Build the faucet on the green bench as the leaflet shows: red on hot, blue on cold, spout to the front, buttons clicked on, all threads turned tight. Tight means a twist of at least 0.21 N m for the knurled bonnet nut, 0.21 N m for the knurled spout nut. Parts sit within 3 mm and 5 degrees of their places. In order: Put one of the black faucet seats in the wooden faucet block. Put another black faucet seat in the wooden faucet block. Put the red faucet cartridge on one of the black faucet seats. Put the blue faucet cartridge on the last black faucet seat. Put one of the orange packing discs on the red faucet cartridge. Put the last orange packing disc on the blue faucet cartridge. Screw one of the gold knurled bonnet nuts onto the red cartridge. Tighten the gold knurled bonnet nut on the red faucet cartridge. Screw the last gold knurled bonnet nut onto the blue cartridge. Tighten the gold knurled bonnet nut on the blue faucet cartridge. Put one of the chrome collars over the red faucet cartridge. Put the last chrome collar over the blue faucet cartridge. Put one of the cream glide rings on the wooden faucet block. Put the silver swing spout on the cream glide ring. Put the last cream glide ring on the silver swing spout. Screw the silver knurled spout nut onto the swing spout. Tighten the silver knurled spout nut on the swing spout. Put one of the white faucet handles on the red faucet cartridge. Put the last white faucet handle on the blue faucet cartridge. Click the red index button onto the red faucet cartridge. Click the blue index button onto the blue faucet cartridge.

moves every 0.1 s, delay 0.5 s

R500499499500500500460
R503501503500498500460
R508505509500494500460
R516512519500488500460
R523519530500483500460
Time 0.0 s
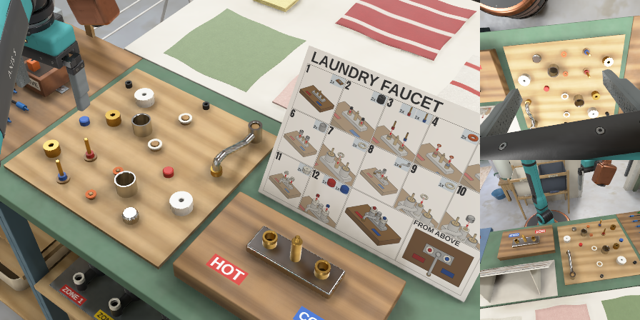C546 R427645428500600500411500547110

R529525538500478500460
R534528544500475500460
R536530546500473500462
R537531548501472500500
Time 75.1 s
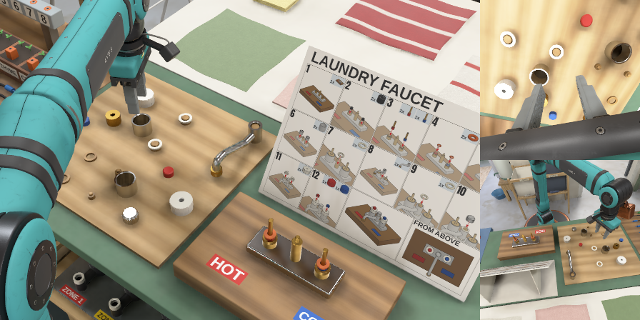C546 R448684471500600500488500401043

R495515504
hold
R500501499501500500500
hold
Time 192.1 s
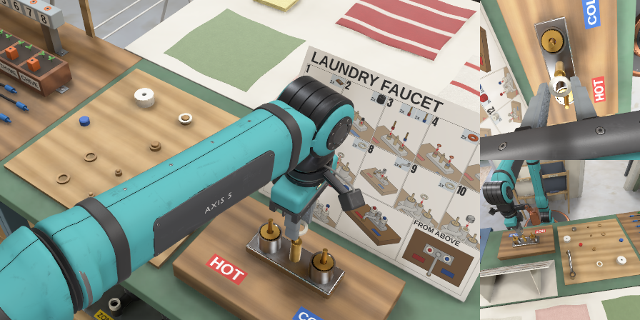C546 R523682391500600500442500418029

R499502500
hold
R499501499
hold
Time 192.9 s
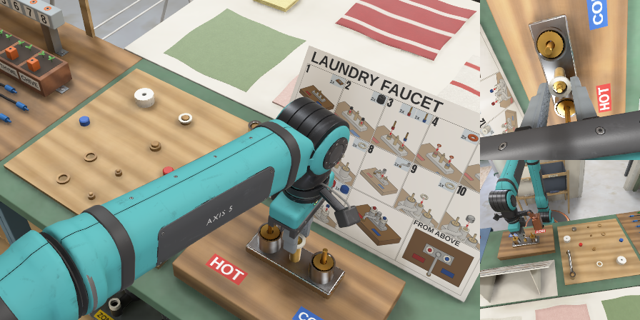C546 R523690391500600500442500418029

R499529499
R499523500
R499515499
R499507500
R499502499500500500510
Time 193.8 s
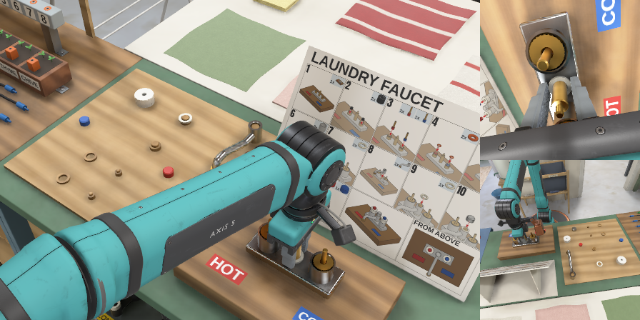C546 R523701391500600500442500418029

hold
R499490500
R499479500
R499462500
R498450502500500499503
R494446512497500496500
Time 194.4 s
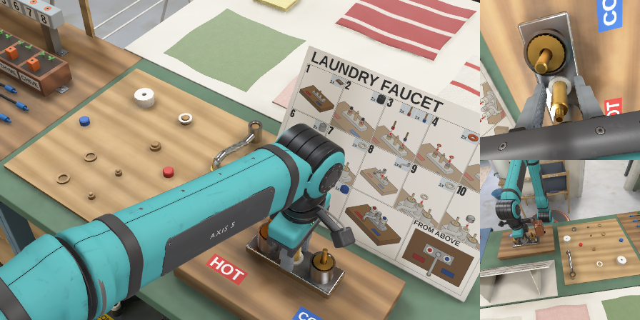C546 R523702391500600500442500418038

R488451526494500492500
R482466541492500489500
R476481552491500488500
R473493558491500487500
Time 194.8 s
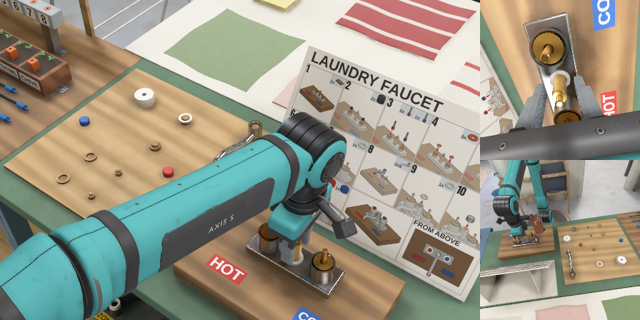C546 R523694392500600500442500418039

R472501561491500487500
R473504561492500487500
R474506562493500488500
R474506563495500492500
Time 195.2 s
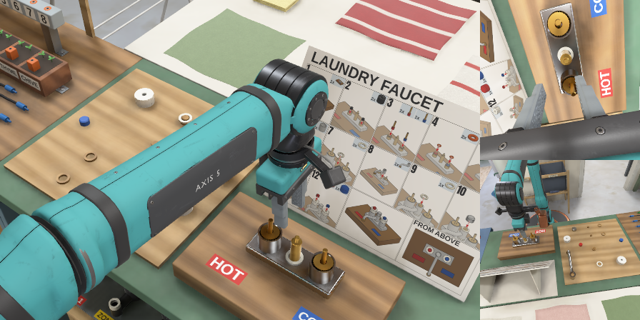C546 R519680400508599494442500418041

R475506564
R477507565
R479507565
R484507566
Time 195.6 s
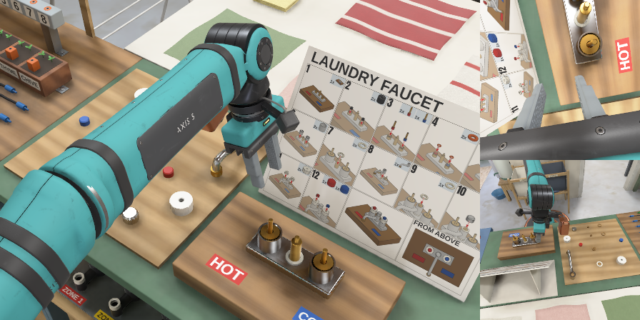C546 R511680420523596483442500419041

R491507567
R505509565
R517513561
R523523549
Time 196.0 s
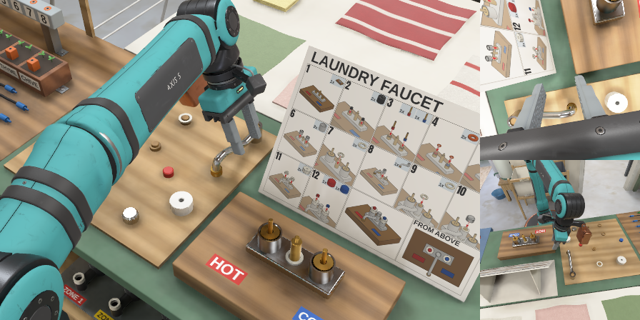C546 R503682441528594480442500419041

R522532536
R515533520
R508527509
R503516502
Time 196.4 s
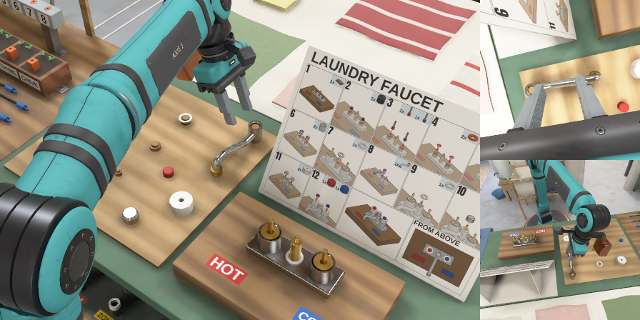C546 R500685463528594480442500419041

hold
hold
hold
hold
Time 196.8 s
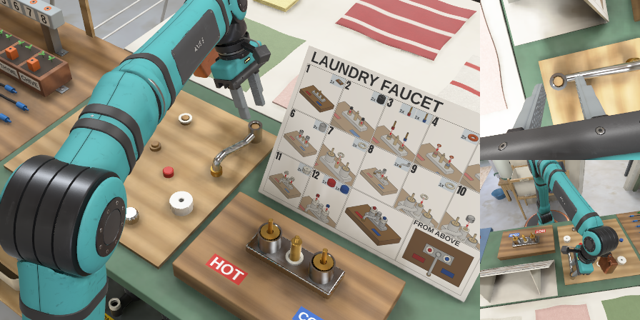C546 R507695475528594480442500419041

hold
hold
hold
R501498499
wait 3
R501507499
R502515499
R503521499
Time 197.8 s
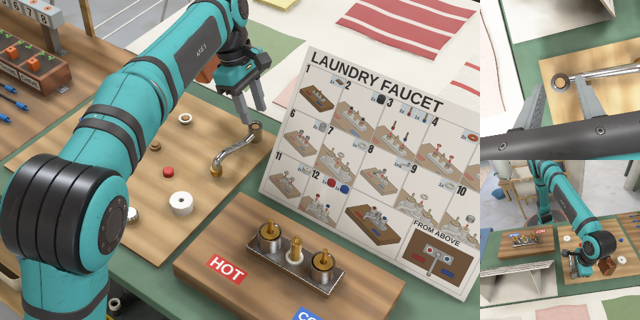C546 R507698476528594480442500419041

R502521499
R501516498
R500510499
R500504499
hold
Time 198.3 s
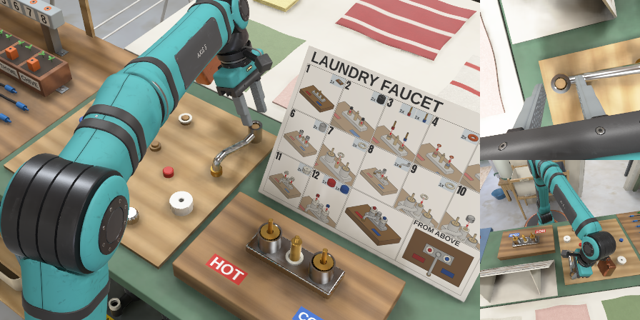C546 R508700476528594480442500419041

hold
R500499499500501500477
hold
hold
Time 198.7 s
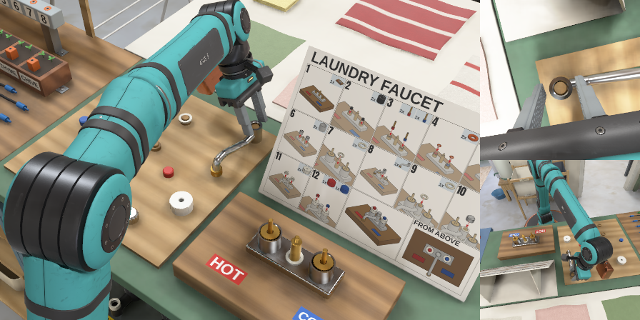C546 R508706476528594480442500419041

hold
hold
hold
R500489499
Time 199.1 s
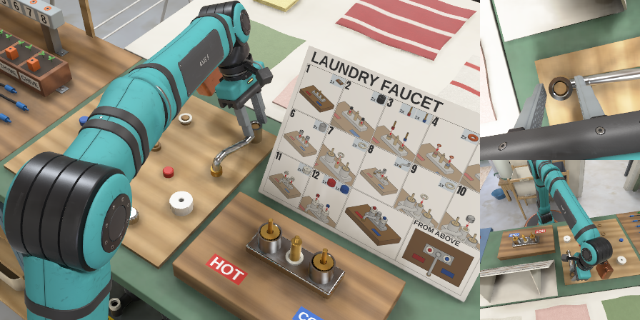C546 R508707476528594480442500419030

R500478499
R500460499
R500446498
R500437492
R499434483
R498440468499499500500
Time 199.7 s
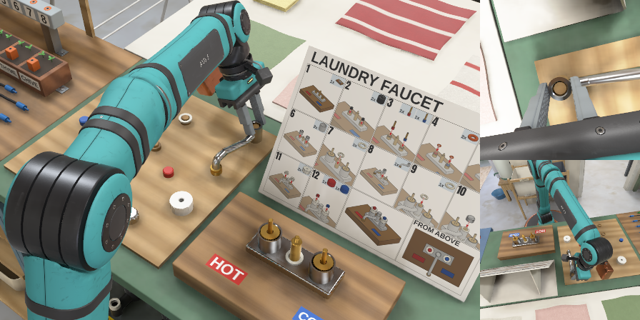C546 R508706476528594480441500419030

R496450453
R495465441
R495476433499500501500
R496484430498500501500
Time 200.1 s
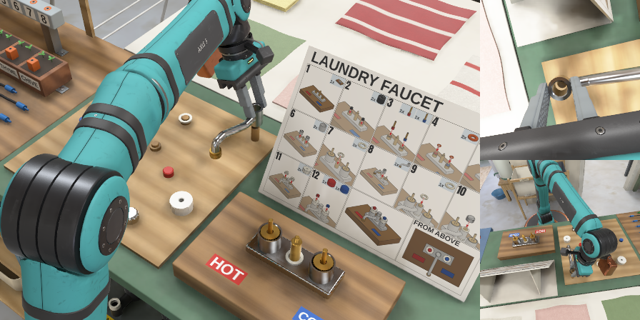C546 R508692475528594480441500419030

R499488429
R502490428498499501500
R506490428
R510490429
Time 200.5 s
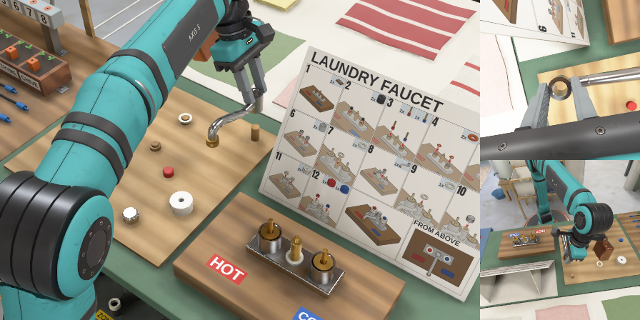C546 R507675463528594480442500418030

R514490430
R518491431499499500500
R520492431
R521496435498499501500
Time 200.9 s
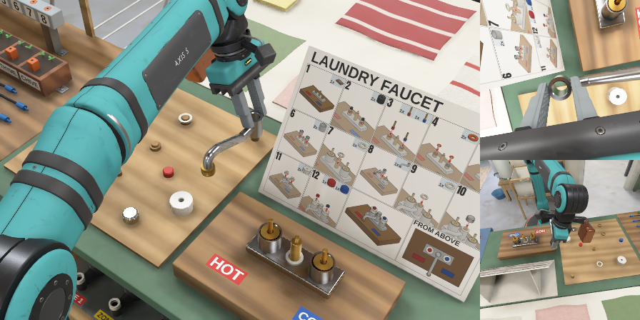C546 R507671440528594479443499418030

R519501442
R515507457
R509510472
R504509485
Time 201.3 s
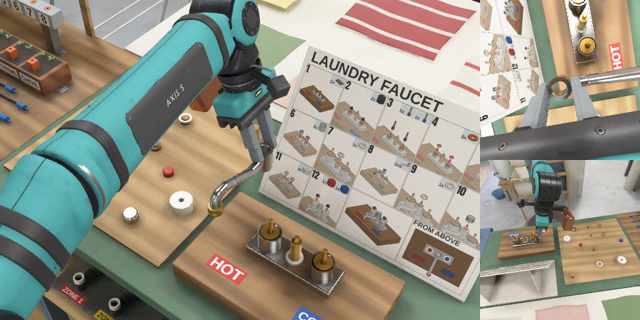C546 R511668417527594479444498417030

hold
R500501498499500500500
hold
hold
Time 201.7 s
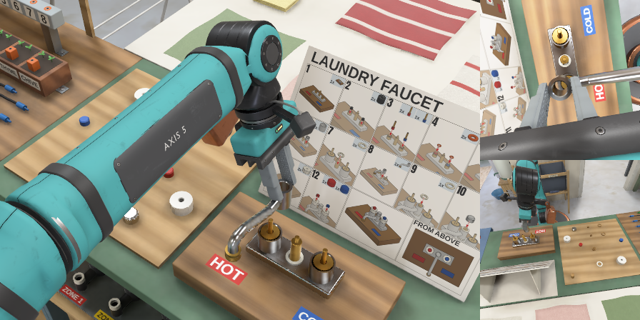C546 R517668398527594479444497417030

hold
R505502495
R510506491499499501500
R514515489
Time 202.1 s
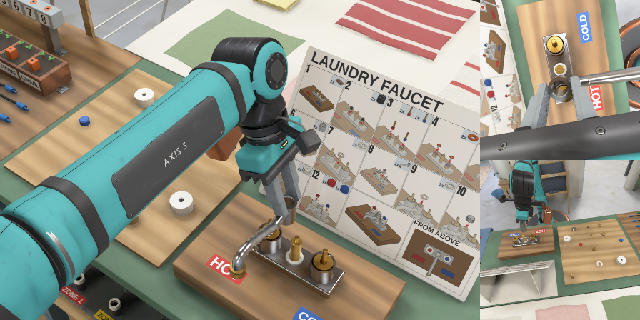C546 R519671394527594478444496417030

R513522489
R508524493
R504521496
R500513498
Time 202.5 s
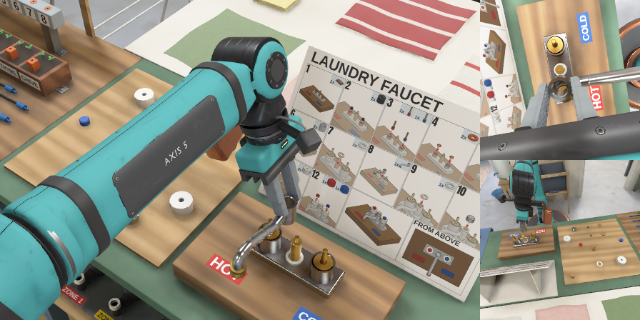C546 R519671394527594478444496417030

R499508499
R499504499
hold
R500501499
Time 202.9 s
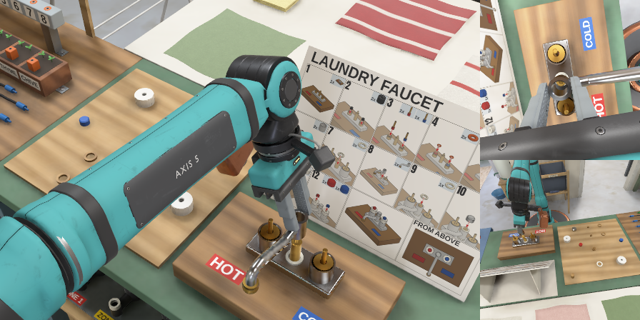C546 R523678391526594477445495417030

R499501499
hold
hold
hold
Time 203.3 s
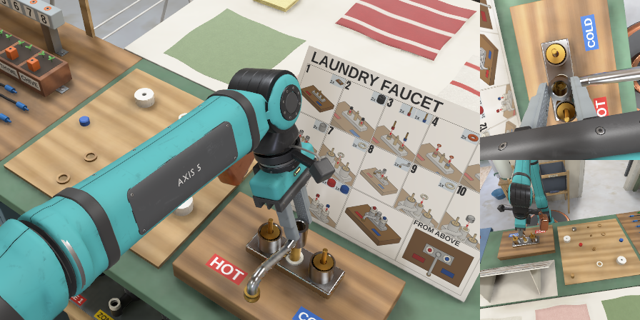C546 R523682391526594477445495417030

R500500499
R500499500
R499499500
hold
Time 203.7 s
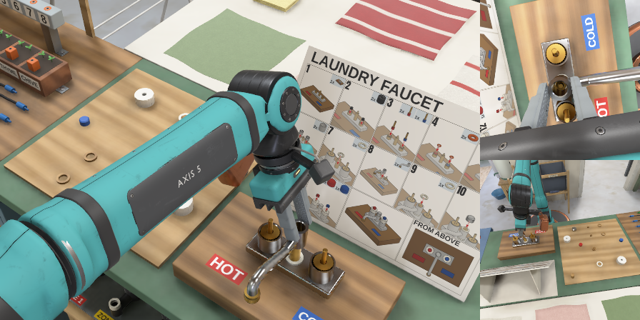C546 R524682391527594478445496417030

R498498498
hold
hold
R500498497
R501498498
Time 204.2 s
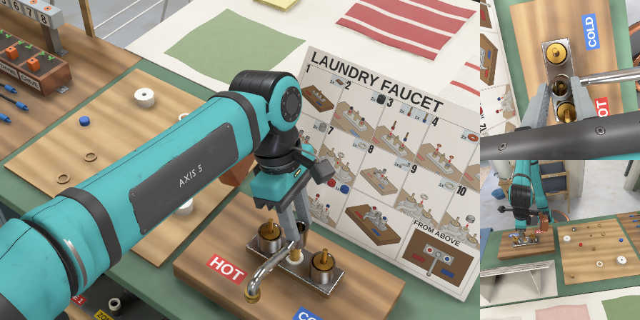C546 R524683391526594477445495417030

hold
R500499500
hold
hold
